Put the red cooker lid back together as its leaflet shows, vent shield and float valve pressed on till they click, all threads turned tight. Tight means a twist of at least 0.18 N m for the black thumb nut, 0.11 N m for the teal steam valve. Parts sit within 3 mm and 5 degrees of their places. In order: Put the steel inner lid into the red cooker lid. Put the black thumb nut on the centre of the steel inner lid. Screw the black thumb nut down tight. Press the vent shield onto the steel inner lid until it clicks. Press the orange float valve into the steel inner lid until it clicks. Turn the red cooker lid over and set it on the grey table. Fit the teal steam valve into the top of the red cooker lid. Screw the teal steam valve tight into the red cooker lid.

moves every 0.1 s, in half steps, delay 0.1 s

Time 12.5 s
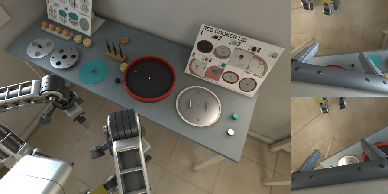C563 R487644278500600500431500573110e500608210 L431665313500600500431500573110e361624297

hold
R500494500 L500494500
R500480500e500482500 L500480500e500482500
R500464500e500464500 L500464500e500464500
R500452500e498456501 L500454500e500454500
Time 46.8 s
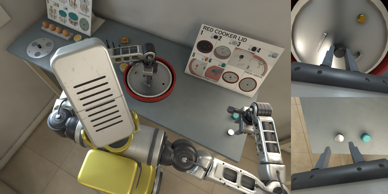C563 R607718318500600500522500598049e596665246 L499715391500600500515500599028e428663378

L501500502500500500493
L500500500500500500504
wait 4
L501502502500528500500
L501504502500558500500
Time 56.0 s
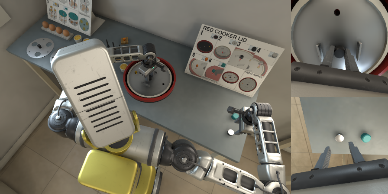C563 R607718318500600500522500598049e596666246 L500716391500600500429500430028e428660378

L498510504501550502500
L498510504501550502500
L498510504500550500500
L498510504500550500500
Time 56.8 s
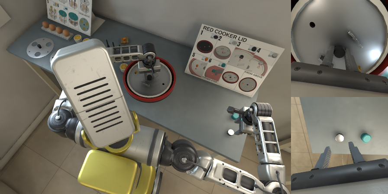C563 R607718318500600500522500598049e596666246 L499716391500600499401500483029e428660378

hold
hold
L500502500500500500490
L500506500500508500500
L500510500500518500500
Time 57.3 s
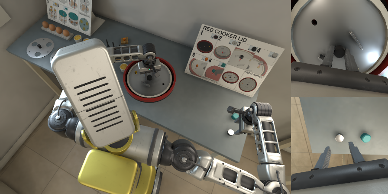C563 R607718318500600500522500598049e596666246 L499716391500600499402500479028e428660378

L500510500500524500500
L500510500500526500500
L500510500500524500500
L500510500500520500500
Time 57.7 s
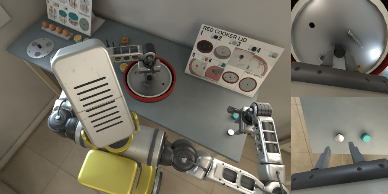C563 R607718318500600500522500598049e596666246 L499716391500600500400500491028e428660378

hold
hold
L500506500
L500502500500506500513
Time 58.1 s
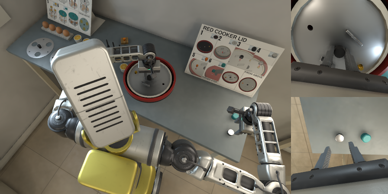C563 R607718318500600500522500598049e596666246 L499716391500600500400500497028e428660378

hold
L500500500
hold
R500504500 L500494500
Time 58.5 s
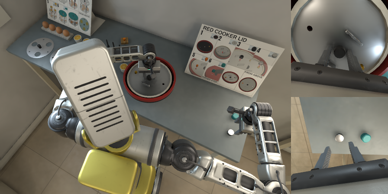C563 R607718318500600500522500598049e596666246 L499716391500600500400500500041e428660378

R500520500 L500472500
R500538500 L493448500
R500554500 L467428501
R500564500 L435422503
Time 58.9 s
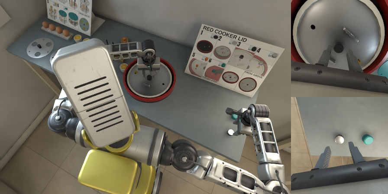C563 R607724318500600500522500598049e596666246 L498708390501600500400501500041e428657378

R500558500 L402446505500498500500
R500546500 L382476504
R500536500 L372494503498498501500
R500528500 L372498503498498501500
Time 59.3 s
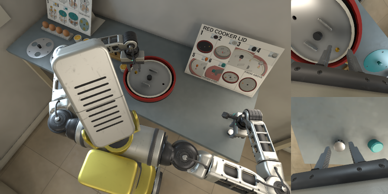C563 R607735318500600500522500598049e597665248 L476698392501600500400501499041e409652377

R499516498 L372502503498498501500
R500504500500500500460 L372502503
R500500500500500500460 L372502503500498500500
R500500500500500500469 L372500503
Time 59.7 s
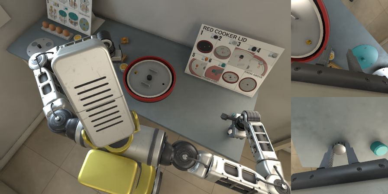C563 R607738318500600500522500598031e598664249 L448698393501600500400501498041e384654369

L377500503499498503500e417498430
L384500503499498503500
L410500502
L439502502500498500500
